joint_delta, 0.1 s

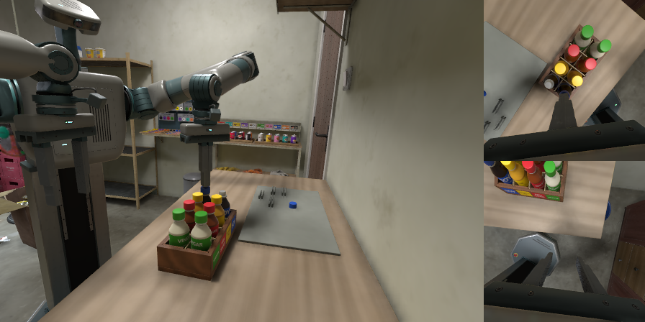R joints 105 40 -92 137 -77 87 -108, 410 -155 979, 0 0 -100, 40 -92 0, 60. L joints 116 33 -115 118 -75 71 56, 520 141 956, 1 0 -100, -37 -93 0, 0. Torso joints 646. Base. Camera 978 -325 1180, -56 79 -24, 81 59 4

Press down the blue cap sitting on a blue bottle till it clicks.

L499500499501498499501501 B500500500
